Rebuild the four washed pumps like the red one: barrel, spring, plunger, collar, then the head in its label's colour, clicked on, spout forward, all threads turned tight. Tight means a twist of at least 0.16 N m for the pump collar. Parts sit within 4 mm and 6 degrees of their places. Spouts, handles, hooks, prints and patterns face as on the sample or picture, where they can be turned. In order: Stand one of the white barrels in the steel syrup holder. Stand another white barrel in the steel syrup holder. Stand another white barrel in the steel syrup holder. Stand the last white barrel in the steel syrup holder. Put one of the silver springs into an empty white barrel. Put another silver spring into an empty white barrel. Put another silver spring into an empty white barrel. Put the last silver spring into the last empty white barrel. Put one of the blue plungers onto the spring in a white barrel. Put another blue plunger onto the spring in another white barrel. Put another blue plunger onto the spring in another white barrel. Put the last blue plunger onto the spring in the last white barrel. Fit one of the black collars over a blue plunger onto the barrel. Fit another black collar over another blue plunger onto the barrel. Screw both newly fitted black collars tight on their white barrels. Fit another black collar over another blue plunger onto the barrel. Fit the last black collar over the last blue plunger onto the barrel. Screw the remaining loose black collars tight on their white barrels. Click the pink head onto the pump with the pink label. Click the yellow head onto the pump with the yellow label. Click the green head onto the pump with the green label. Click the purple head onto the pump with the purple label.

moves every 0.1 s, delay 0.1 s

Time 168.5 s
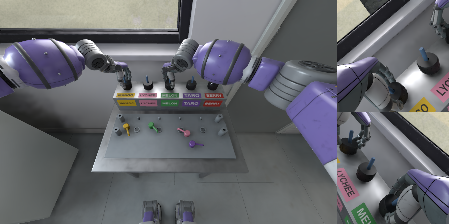C555 R502599366500600500477500597042t509519624i523574625m505578626r488571622e569545300 L447599367500600499467499406042t518481624i521424625m503424625r487430622e398535283 E500555

R504500504500552499500t512520496 L500500500500533500500t495481496
R504500502500546500500e461501506 L501499499500529500500t492481496i500516498
R504501501501537499500 L502499499500523500500t489481496
R502502500500524499500t513521496m500493498r500499500 L501500499500516500500t487481495i501516497
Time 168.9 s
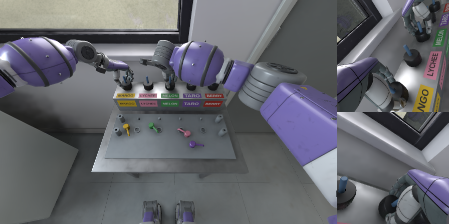C555 R502598367500600500547500588041t510518624i522573625m504575625r488568621e554545303 L448598366500600500429500430040t523481624i521427626m504425625r487431622e400537285 E500555

R500503501500515500500t513520497i498492499m499495499 L498500501500510500500i500511497
Rt506511498i498495499m499497499 L498500502500505500500
Rt502505500i498499500m500498500r500502501 Lt487481495
hold
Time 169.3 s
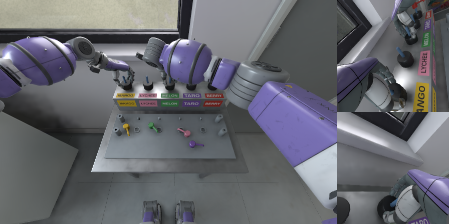C555 R502597367500600501558499582039t516520624i521573625m503575625r488568621e550546303 L448599366501600500423500436039t522481624i521427625m504425625r487431622e401539286 E500555

Lt486481495i500511498
Rt501504500i500499500m500499500 Lt492489498i500507499m501505499
Rt500501500m499500500r500499500 Lt499498500i500501500m500501500
Rt500500499i500501500m500501500r500500499 Lt501501500i500499500m500499500r500499500
Rt501499500i500502500m500502500r500501500 Lt500501500i500499500m500498500r500498500
Rt501499500i500503500m500503500r500503500 Lt499501500i500498500m500498500r500497500
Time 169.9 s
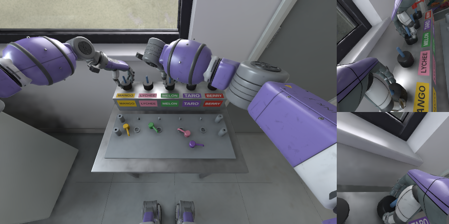C555 R502597367500600501558499581044t515516624i521575625m504576625r488569621e550546303 L448598366500600500423500436043t523483624i521425625m504424625r487430622e401538285 E500555

R500503499t501498500i500503500m500503500r500503500 Lt499502500i500498500m500497500r500497500
Rt500498500i500503500r500503500 Lt499503500i500497500r500497500
Ri500501500
Ri500501500 Lt497501500r500494500
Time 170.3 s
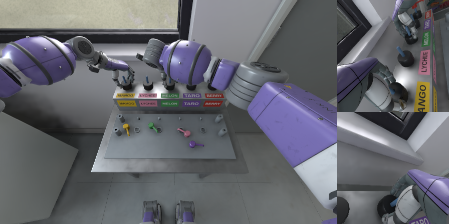C555 R502598367500600501558500581050t516514624i521578625m504579625r488573621e550546302 L447598367500600500423500436049t522485624i521422625m504421625r487427622e401538285 E500555

Rr500507500 Lt495500500r500493500
R500498500t499500500 L500498499t495500500r500495500
R500493500 L500493500t496500500
R500485500t499501500 L499485500e498489500
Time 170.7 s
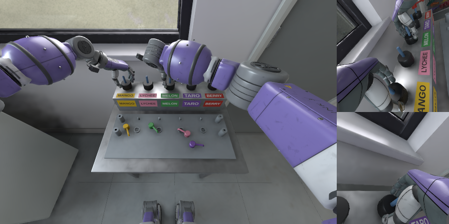C555 R503597367500600500558500581050t515514624i521579625m504579625r488579621e550545303 L447597366500600500423500436049t517486624i521421625m504421625r487420622e401538285 E500555

R500475500i500501500 L500475500i500499500
R500468500 L500468500t499500500
R500466500 L500466500
R499469500 L500469500
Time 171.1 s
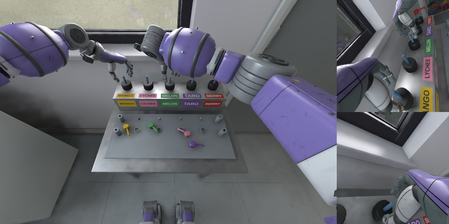C555 R503586367500600501558500581050t515514624i521579625m504579625r488580621e551540304 L447586367500600500423500436050t515486624i521421625m504421625r487420622e400532285 E500555

R499477500 L500478500
R500486500 L500487500
L500495500
hold
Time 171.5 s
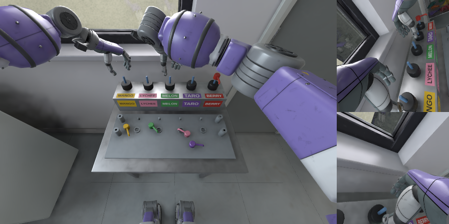C555 R502579367500600500558500582050t515514624i521579625m504579625r488580621e551537304 L447579367500600500423500436050t515486624i521421625m504421625r487420622e399530285 E500555

L500500500
hold
Li500499500
Lt500505501i500494501m501497500r500503499
Lt500514501i501486501m501489501r501521490
Lt500521500i502479500m502480501r502535472
Lt500520498i502481498m502478500r502532455
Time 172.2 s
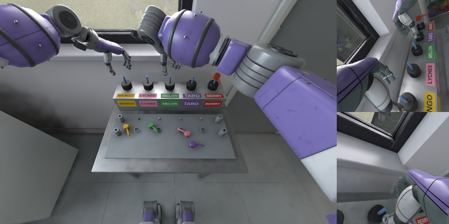C555 R503579367500600500558500582050t515514624i521579625m504579625r488580621e551537304 L447579367500600500423500436078t515500626i522405627m505409627r488444609e400530285 E500555

Lm501485499r502516458
Lm501493499
Lt500502499
Lr500500497
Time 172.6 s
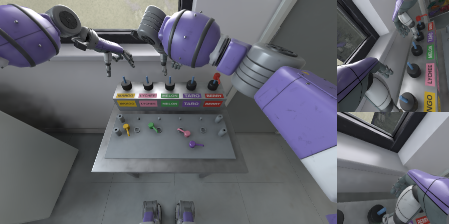C555 R502579367500600500558500582050t515514624i521579625m504579625r488580621e551537304 L447579367500600500423500436096t515511623i523395624m506394626r490460568e400530285 E500555

Rt500499500
Rt500495501i500506501m500503500r500497499
Rt500486501i501516501m501511501r500482491
Rt500479500i502519501m502520501r502463470
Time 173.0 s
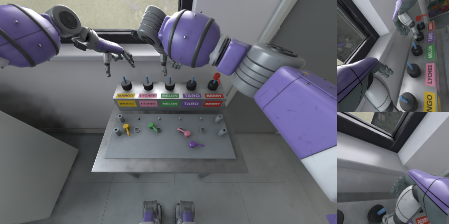C555 R502579367500600500558500582056t515511625i521584626m504581626r488577620e551537304 L447579367500600500423500436096t515512623i523395624m507394626r490460566e400530285 E500555

Rt500480498i502516499m502522500r502466453
Ri502511498m502515499r502482461
Rr501497477
hold
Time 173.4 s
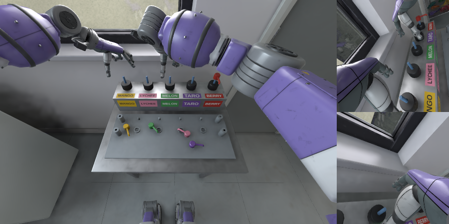C555 R502579367500600500558500582096t515489623i524604625m506605626r490539572e551537304 L447579367500600500423500436096t515512623i523395624m507394626r490460566e400530285 E500555

Rr500501496
hold
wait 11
Ri500499500
R501502497t500505501i500494500m500495499
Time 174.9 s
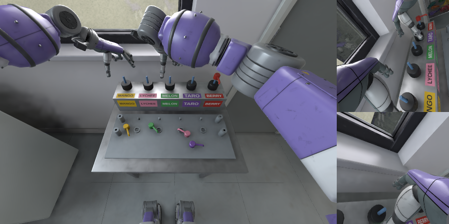C555 R502579367500600500558500582096t515488623i524602626m507605626r490540566e551537304 L447579367500600500423500436096t515512623i523395624m507394626r490460566e400530285 E500555

R502504493t500511501i500489500m500489499e505500501
R504508488t500511501i500491500m500488500
R507511482500501499500t500512500i500490499m500487500
R510516475t500512500i500488500m500487500
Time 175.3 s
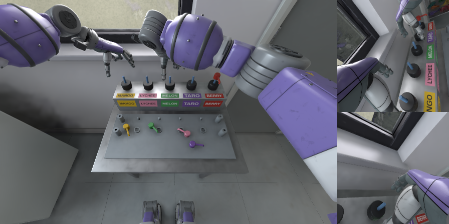C555 R504582362500600501558499581075t515501624i524591626m507592625r490540566e555539304 L447579366500600500423500436096t515512623i523395624m507394626r490460566e399530285 E500555

R512521468500501499500t500512500i500489500m500488500
R513524463500502500500t500512500i500488500m500488500
R514525461501502500500t500511500i500495500m500490500e523518491
R514526461501502499500i500495500m500495500e522510492
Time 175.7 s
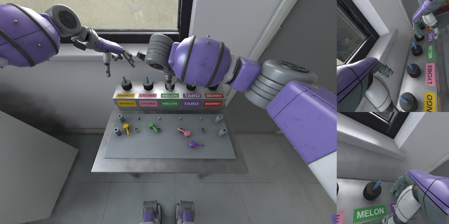C555 R510592346501600502560498580043t515518624i524576625m507575625r490540566e565547301 L447579366500600500423500436096t515512623i523395624m507394626r490460566e399530285 E500555

R515526460500502499500t500502500i500497500m500497500e520499495
R515526459500502499500t500501500i500498500e518493497
R515525459500502499500t501511498i499494499m500493499r500500498e514488499
R515526459500502499500t500503500i500498500m500499500r500500499e509486501
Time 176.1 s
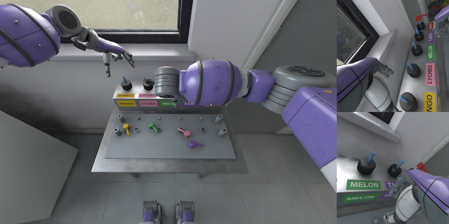C555 R515602331502600503562496578035t515522624i523573625m507572625r490540566e572545299 L447579366500600500423500436096t515512623i523395624m507394626r490460566e399530285 E500555

R515525461500503499500t500499500i500501500m500502500r500500501e507492500
R514523463r500500501e506504497
R511518468t500497500e506511495
R510515475500501499500e505512495
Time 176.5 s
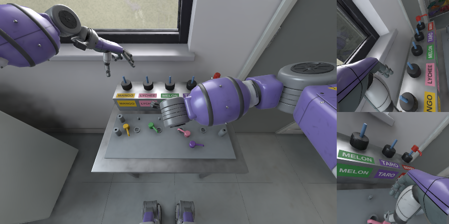C555 R522612314503600504564495577038t515521624i523574625m507574625r490540566e575545298 L447579366500600500423500436096t515512623i523395624m507394626r490460566e399530285 E500555

R507511481
R504507487
R502503493
R501501497
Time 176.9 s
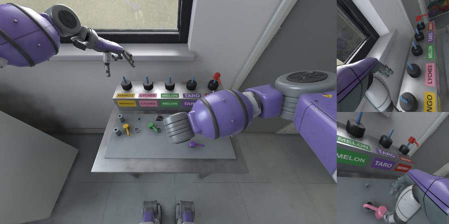C555 R523614310504600504565494576038t515520624i523574625m507574625r490540566e576548296 L447579366500600500423500436096t515512623i523395624m507394626r490460566e399530285 E500555

hold
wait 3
R500501501
R501506501
R501513501
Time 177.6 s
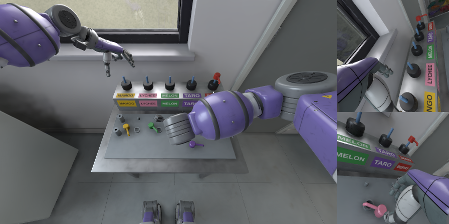C555 R523614310504600504565494576038t515520624i523574625m507574625r490540566e577549296 L447579366500600500423500436096t515512623i523395624m507394626r490460566e399530285 E500555

R501521500
R500526500e496511497
R500523500e496509498
R500516500e497506498
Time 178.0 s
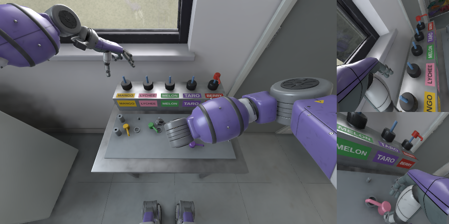C555 R524623310504600504565494576038t515520624i523574625m507574625r490540566e575553295 L447579367500600500423500436096t515512623i523395624m507394626r490460566e399530285 E500555

R500509500
hold
hold
hold
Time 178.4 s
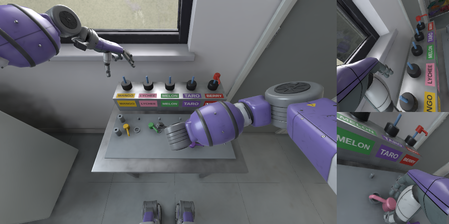C555 R524627310504600504565495576038t515520624i523574625m507574625r490540566e575554295 L447579367500600500423500436096t515512623i523395624m507394626r490460566e400530285 E500555

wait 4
Rt500504500i500496500m500496500 Lt500490502i500504501m500504500
Rt500505500 Lt500484502i500510501m500510500
Ri500496500m500496500 Lt500484501i500512501m500511500
Rt500504500i500496500m500496500 Lt500488500i500511500m500511500
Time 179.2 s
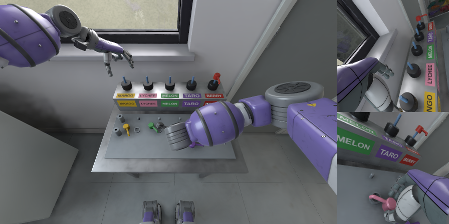C555 R524627310504600504565495576030t515525624i523570625m507570625r490540566e575554295 L447579367500600500423500436078t515497625i523405626m507403626r490460566e400530285 E500555

Rt500503500i500496500m500496500 Lt500489500i500510500m500511500
Rt500503500i500496500m500496500 Lt500487500i500510500m500512500
Rt500504500i500496500m500496500 Lt500492500i500510500m500512500
Rt500499500i500498500m500496500 Li500510500m500512500
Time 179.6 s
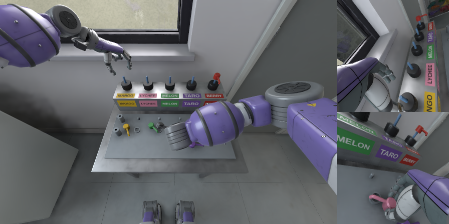C555 R524627310504600504565494576023t515527624i524566625m507565625r490540566e575554295 L447579367500600500423500436051t515484625i523418626m506418626r490460566e399530285 E500555

Rt500503499m500499499 Lt500498500i500504500m500506500
Rt501516496i499493498m499494498r500500498 Lt500498500i500505500m500505500
Rt503527491i498488496m499490496r500500497 Lt500497500i500504500
Rt503530488i498485495m499487494r500500497 Lt500496499i500504499m500504499
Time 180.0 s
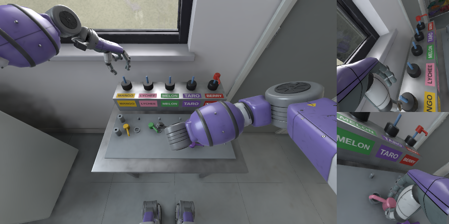C555 R524627310504600504565495576020t515529624i523565625m506564625r490540564e575554295 L447579367500600500423500436041t515481625i523425626m506426626r490460566e400530285 E500555

Ri498484495m500485494r500500497 Lt500499500m500501500
Rr500500497
R500498500t503528489r500500497 L500500499500499500500m500499500
R500495500r500501497 L500501495500497500500
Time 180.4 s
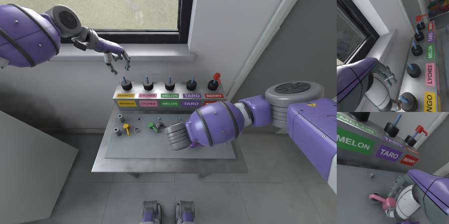C555 R524626310504600504565495576019t515530624i524564625m507564625r490541560e575554295 L447579366500600500424500435038t515480625i523427625m506427625r490460566e399530285 E500555

R498490502500498500500 L500502490500493500500t500499500
R493484507500493500500r500501497 L500503484500488500500
R488478514500486500500 L500504478500482500500
R482473522500479500500e501472509 L500507472501475500500e479491476
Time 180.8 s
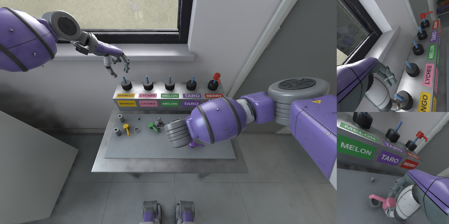C555 R521621313503600504557495582019t515530624i524564625m507564625r490542557e575550296 L447581360500600500435500424038t515480625i523427625m506427625r490460566e394529279 E500555

R477470527500473500500r500501499e502465510 L501508469501470500500
R474469530500468501500e505464507 L502509468500467499500
R473470531499465501500e508466503 L502511469500465499500
R474472530500465500500e509468501 L502511472501464499500
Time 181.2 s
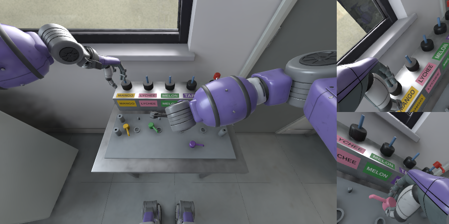C555 R511608325501600505518495598019t515530624i524564625m507564625r490543556e577535299 L448584347500600501474501403038t515480625i523427625m506427625r490460566e387527271 E500555

R475473530500465500500e509471499 L501512473501463500500
R476475529500465501500e508475498 L501513474501463500500
R476476529500464501500e506475498 L501514475501464500500
R477477529499464501500e499476500 L501516476501464500500
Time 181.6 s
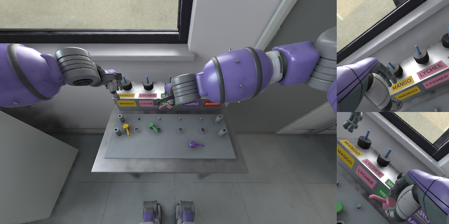C555 R499596338499600504461496592019t515530624i524564625m507564625r490543556e579524299 L448590335499600503532503405038t515480625i523427625m506427625r490460566e389531273 E500555

R477477529499466501500e492475502 L501516478501465501500
R478478527500469501500e484476504 L501518481500467501500
R478479526500470501500e480481505 L501518482500469501500
R479480526501473501500e479492506 L501518484500472500500
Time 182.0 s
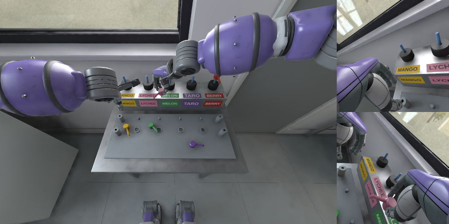C555 R491589348497600502428496570019t515530624i524564625m507564625r490543556e574514300 L448596328497600504567504426038t515480625i523427625m506427625r490460566e396537281 E500555

R480481526501475501500e481509507 L501520486499475500500
R480481525501476500500e480527508 L501520488499475501500e518515513
R478481525500475500500 L501523488500474501500e520510514
R477482526500475500500 L501525489500474501500e520506514
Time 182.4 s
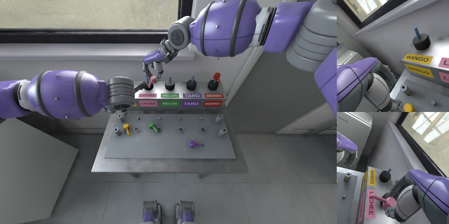C555 R481579360496600501407496537019t515530624i524564625m507564625r490543556e564522304 L448606322496600502591505459038t515480625i523427625m506427625r490460566e404543286 E500555

R480484523500480501500 L500524492500478501500e516508510
R484488518500486501500 L500521494500483500500e513511506
R491493513501492500500 L500515497500488500500
R495496508501495500500 L500509499500493500500
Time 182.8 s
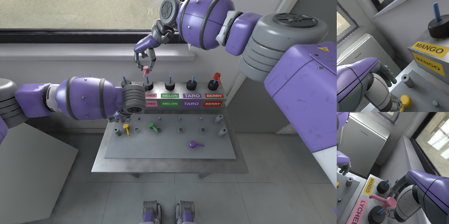C555 R476575366495600500402495520019t515530624i524564625m507564625r490543556e547526305 L448613320495600501598505479038t515480625i523427625m506427625r490460566e409546289 E500555

R498498504
L500501500
hold
L500500500500500500500
R500501501 L500501500
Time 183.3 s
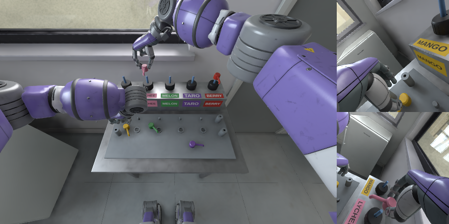C555 R475575367495600501402495518019t515530624i524564625m507564625r490543556e544526305 L448614320495600501598505482038t515480625i523427625m506427625r490460566e410547289 E500555

R500506501501503500500 L501506500
R501512501501506500500 L502512501
R502518501 L501520500
R501521500500502500500 L500525500
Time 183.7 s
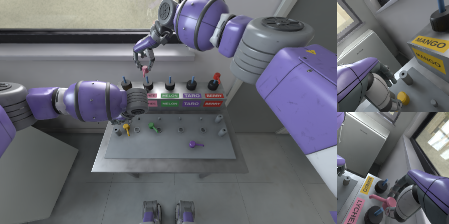C555 R475579367495600502403494523019t515530624i524564625m507564625r490543556e546528305 L449619320495600501598505482038t515480625i523427625m506427625r490460566e411550289 E500555

R500520500 L500524500
R500514500 L500517500
R500508500 L500509500
hold
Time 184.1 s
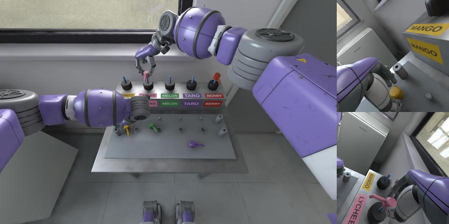C555 R475584367494600502403494524019t515530624i524564625m507564625r490543556e546531305 L448627320495600501598506482038t515480625i523427625m506427625r490460566e412554289 E500555

hold
hold
R502506500
R502509500500500499500
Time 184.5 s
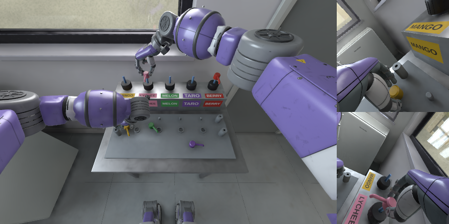C555 R475585367494600502403494524019t515530624i524564625m507564625r490543556e546532305 L449627320495600501598505482038t515480625i523427625m506427625r490460566e412554289 E500555

R503513500499500498500t504528489i497483494m498485493
R502515500
R503517499
R503518500t503529489i498485495m500487495 L500501501
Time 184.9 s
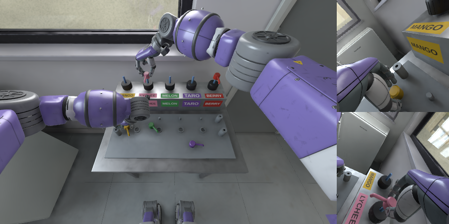C555 R476586368495600502403495524019t516530624i523564625m505563624r490543556e545532305 L448627320495600501598505482038t515480625i523427625m506427625r490460566e412554289 E500555

R503518500
R503513500
R502509500
R501504501500500499500
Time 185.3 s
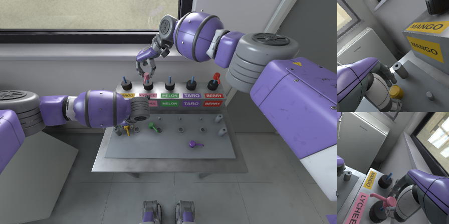C555 R475587367495600502403495524019t516530624i523565625m505563624r490543556e545533305 L449627320495600501598505482038t515480625i523427625m506427625r490460566e412554289 E500555

R500501501500500500500
R500499501
R500499500
R500499500
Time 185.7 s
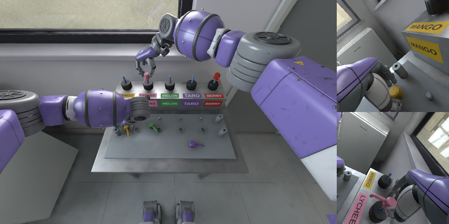C555 R475586367495600502403495524019t516530624i523565625m505563625r490543556e546532305 L449627320495600501598505482038t515480625i523427625m506427625r490460566e412554288 E500555

R500500500
R500501500
R500501500
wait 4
R500502500
hold
hold
R500502500500495500500
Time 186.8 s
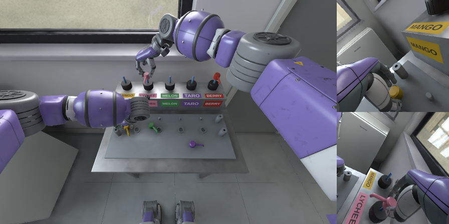C555 R475586367495600502403495524019t516530624i523565625m505563625r490543556e545533305 L449627320495600501598505482038t515480625i523427625m506427625r490460566e412554288 E500555

R500502500500492500500
R500501500500493500500
hold
hold
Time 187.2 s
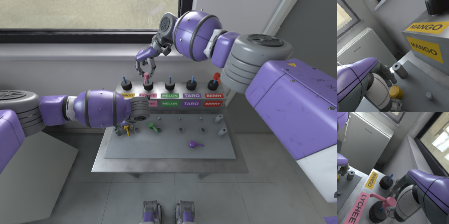C555 R475586367495600501401495516019t516530624i523565625m505563625r490543556e542533305 L449627320495600501598505482038t515480625i523427625m506427625r490460566e412554288 E500555

hold
Rt501515495i499492498m500493497 Lt500495500i500503501m500505500
Rt501500500i500499500m500499500
Rt500499500i500501500m500501500 Lt500495500i500504500m500505500
Rt500499500i500502500m500502500 Lt500495500i500506500m500505500
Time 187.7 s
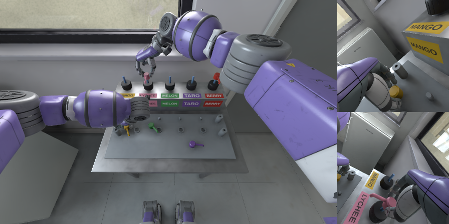C555 R475586367495600501401495516022t517528624i524566626m505564625r490543556e542533305 L449627320495600501598505482030t515475625i523430626m506431625r490460566e412554288 E500555

Rt500499500i500502500m500502500 Lt500495500i500506500m500505500
R500501500t500498500i500503500m500503500 Lt500495500i500505500m500505500
Rt499492500i500507500m500507500r500499504 Lt500498499i500501499m500501499
Rt499493500i500505500m501506500r500499505 Lt501487496i500506498m500505498r500500499
